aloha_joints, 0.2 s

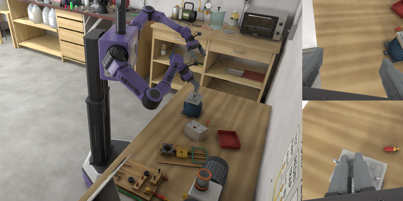R joints 58 32 113 117 -5 105 30, 543 -42 208, 69 11 -72, 16 -99 0, 11. L joints 155 70 17 113 118 32 -36, 561 280 272, 57 -51 -64, -66 -75 0, 94. Torso joints 786. Base. Camera 393 -1442 934, -8 84 -53, 99 13 6
[2.702, 1.214, 0.302, 1.967, 2.060, 0.550, -0.630, 1.00, 1.020, 0.551, 1.979, 2.042, -0.091, 1.834, 0.516, 0.12, 0.786, 0.000, 0.000, 0.000]

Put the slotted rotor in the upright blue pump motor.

[2.704, 1.214, 0.301, 1.969, 2.058, 0.550, -0.629, 1.00, 0.980, 0.559, 1.962, 2.035, -0.112, 1.785, 0.546, 0.00, 0.786, 0.000, 0.000, 0.000]
